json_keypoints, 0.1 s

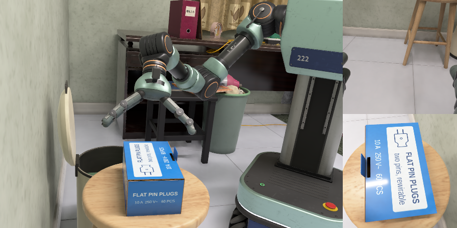R 673 -309 577, 56 34 -76, 60 -80 8, 126, tips 0 -102 126, 12 102 129, -12 103 129. L 405 262 413, 71 -64 -29, -67 -74 -2, 126, tips 0 75 145, 12 -74 147, -12 -74 147. Camera 1233 45 838, -84 -45 -31, -50 86 9
{"right": {"points": [606.8, -349.1, 668.0, 629.7, -250.3, 570.8, 717.2, -366.7, 582.9], "thumb": [0.0, -101.6, 125.9], "index": [11.5, 102.2, 129.1], "middle": [-11.5, 102.5, 128.8]}, "left": {"points": [319.4, 338.9, 448.1, 356.0, 208.2, 411.9, 453.9, 316.6, 414.1], "thumb": [0.0, 75.2, 145.4], "index": [11.5, -74.1, 146.5], "middle": [-11.5, -74.1, 146.5]}}

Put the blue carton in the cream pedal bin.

{"right": {"points": [609.1, -346.7, 659.0, 631.9, -247.9, 561.8, 719.4, -364.3, 573.9], "thumb": [0.0, -93.6, 132.9], "index": [11.5, 92.2, 134.0], "middle": [-11.5, 92.5, 133.8]}, "left": {"points": [319.2, 339.1, 448.0, 355.9, 208.4, 411.8, 453.7, 316.9, 414.2]}}
